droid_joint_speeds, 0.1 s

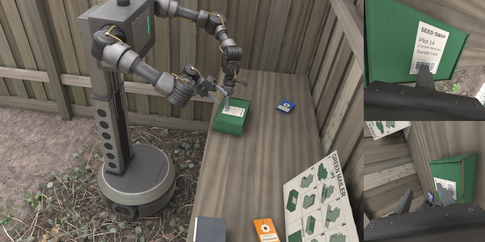R joints 69 10 -116 108 34 -99 -6, 554 -21 995, 87 -5 -50, -50 3 -87, 60. L joints 76 16 -101 74 -51 0 -37, 583 52 889, 7 -38 -92, -6 -93 37, 0. Torso joints 842. Base. Camera 730 -1337 1948, -21 73 -65, 96 29 1

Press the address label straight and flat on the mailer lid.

[0.04, -0.02, -0.04, 0.03, -0.01, -0.04, 0.05, 0.45, 0.32, 0.19, 0.19, 0.52, -0.34, -0.02, 0.35, 1.00, 0.000, 0.000, 0.000, 0.00]
